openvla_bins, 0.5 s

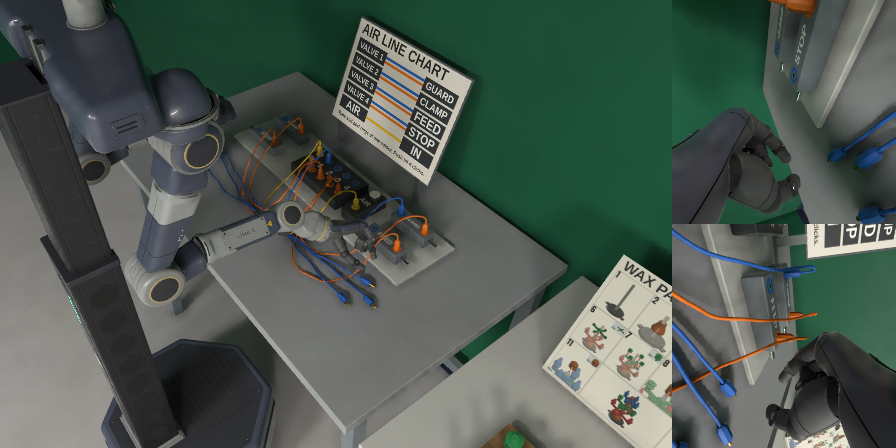R 72 85 1417, 57 80 21, 64 -58 50, 16, tips 15 25 124, 15 68 125, 6 43 75, -10 40 66, -22 39 60. L -357 -299 1796, -44 12 89, -79 42 -45, 6, tips 16 -32 123, 16 -61 124, 6 -44 73, -10 -40 65, -21 -39 59. Base. Camera 1980, 1 -72 -70

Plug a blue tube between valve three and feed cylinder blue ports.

123 139 140 97 136 114 41 128 128 128 128 128 128 128 128 128 128 128 128 128 128 128 133 138 144 155 115 144 42 128 128 128 128 128 128 128 128 127 128 128 128 128 128 128 128 128 128
